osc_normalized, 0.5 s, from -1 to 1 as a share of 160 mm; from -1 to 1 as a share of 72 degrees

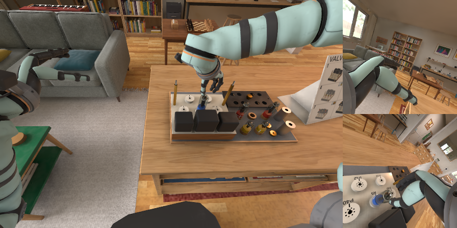R 492 -230 186, 0 0 -100, 38 -93 0, 31, tips 13 16 105, 18 59 105, 4 60 105. L 490 151 325, 59 -75 -30, -81 -53 -25, 81, tips 13 10 103, 18 -89 104, 3 -89 105. Base. Camera 156 -16 513, 61 -15 -78, -19 -98 3

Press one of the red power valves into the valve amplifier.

[-0.226, -0.582, 0.059, 0.003, -0.004, 0.323, -0.30, 0.000, -0.051, -0.006, 0.000, 0.065, 0.001, 0.000, 0.071, 0.000, -0.003, -0.006, 0.002, 0.000, 0.000, 0.000, -1.00, 0.000, 0.000, 0.000, 0.000, 0.000, 0.000, 0.000, 0.000, 0.000, 0.000, 0.000, 0.000]
